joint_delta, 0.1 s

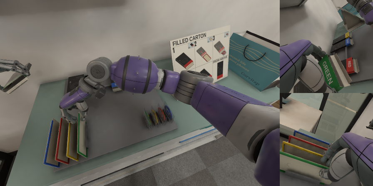R joints 89 17 -70 92 86 -60 -16, 435 132 101, -20 16 -97, 13 98 14, 14, tips 15 32 124, 24 61 125, 6 61 126, -10 41 65. L joints 105 40 -51 25 115 -91 -87, 627 333 190, 11 -32 -94, -32 89 -34, 84, tips 16 2 125, 24 -97 126, 6 -97 125, -10 -43 56. Torso joints 412. Base. Head -19 49. Camera 166 -25 489, 62 -21 -76, -32 -95 0

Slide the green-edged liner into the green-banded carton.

R490501497495496507490500i500500500m500500500r500500500 L500500500501500500500485t500493500i500505501m500502500r500500500 B500500500
